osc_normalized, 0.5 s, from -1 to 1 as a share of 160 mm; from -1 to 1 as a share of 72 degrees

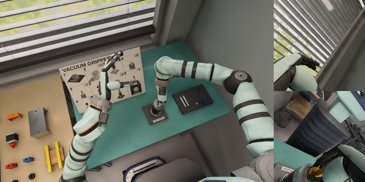R 431 -124 177, 0 0 -100, -91 41 0, 18, tips 12 21 104, 18 51 106, 4 52 105. L 446 44 540, 15 -98 12, -93 -18 -31, 81, tips 13 10 103, 18 -89 104, 3 -89 105. Base. Camera 182 134 953, 40 -19 -90, -35 -93 4

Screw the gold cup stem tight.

[0.000, 0.006, 0.000, -0.002, -0.001, -0.745, 0.94, 0.000, 0.023, -0.012, -0.004, -0.015, -0.011, 0.002, -0.018, -0.012, 0.000, 0.000, 0.000, 0.000, 0.000, 0.000, -1.00, 0.000, 0.000, 0.000, 0.000, 0.000, 0.000, 0.000, 0.000, 0.000, 0.000, 0.000, 0.000]
